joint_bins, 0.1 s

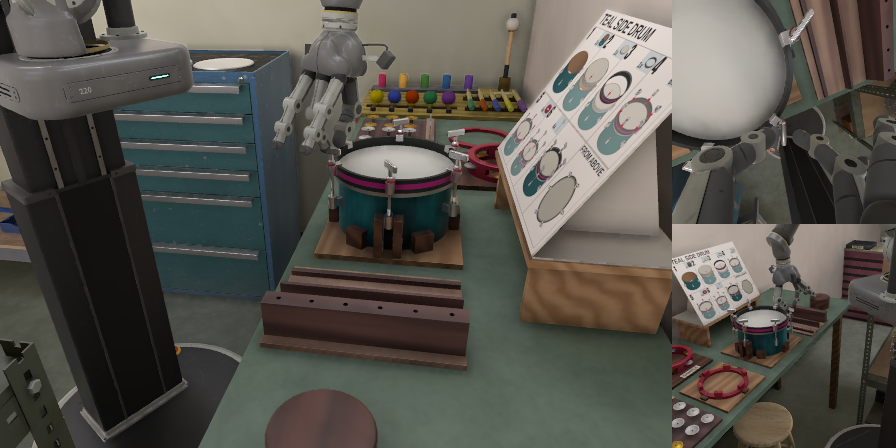R joints -82 34 -44 121 12 48 93, 389 276 195, 2 -15 -99, 12 -98 15, 21, tips 0 -23 176, 30 113 166, 0 21 179, -30 109 169. Torso joints 891. Base. Camera 954 -342 468, -59 65 -47, 75 66 -2

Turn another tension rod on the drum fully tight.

131 124 134 126 119 125 107 33 128 128 128 128 131 126 128 128 128 128 132 125 128 128 128 128
